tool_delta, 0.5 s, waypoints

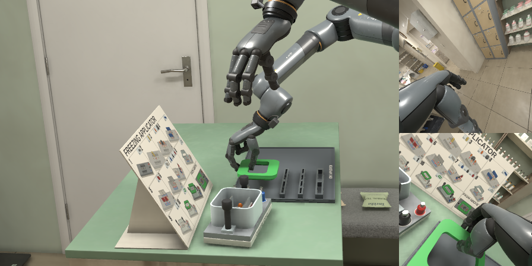R 88 661 1789, -1 100 -1, -98 0 20, 24, tips 17 25 124, 25 65 125, 6 66 124, -13 41 57. L 85 286 1180, 0 100 0, 71 0 70, 96, tips 17 13 122, 29 -106 123, 6 -107 125, -18 -107 121. Camera 748, -2 29 96, 100 7 0

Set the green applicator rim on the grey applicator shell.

R575516421501499499485t503525492i499486496m500488495r500500500 L499500500500500500500
